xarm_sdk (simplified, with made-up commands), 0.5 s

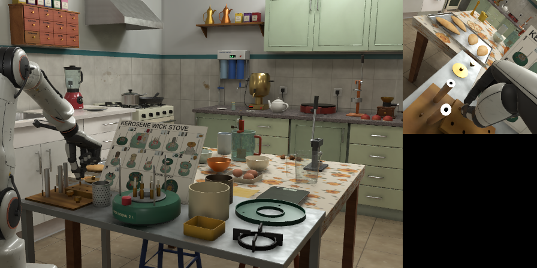R 705 21 75, 1 1 -100, 95 -31 1, 0, tips 21 54 176, 23 77 178, 9 62 102, -14 57 91, -30 56 82. Base. Camera -844 -562 483, 99 8 -15, 8 -100 1
arm.set_servo_cartesian([705.1, 20.9, 74.7, 179.6, -0.5, 71.7])
arm.set_gripper_position(0)
arm.move_thumb(21.1, 54.1, 176.1)
arm.move_index(23.1, 76.9, 178.2)
arm.move_middle(9.2, 61.7, 102.4)
arm.move_ring(-13.9, 57.0, 90.9)
arm.move_little(-30.2, 55.5, 81.9)
base.move(0.0, 0.0, 0.0)

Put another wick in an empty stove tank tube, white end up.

arm.set_servo_cartesian([666.7, -45.0, 136.6, 179.2, -0.3, 65.9])
arm.move_thumb(23.1, 70.0, 170.6)
arm.move_index(26.1, 60.5, 172.4)
arm.move_middle(9.3, 61.6, 93.7)
arm.move_ring(-13.7, 57.9, 83.2)
arm.move_little(-29.7, 57.4, 75.3)
base.move(0.0, 0.1, 0.0)
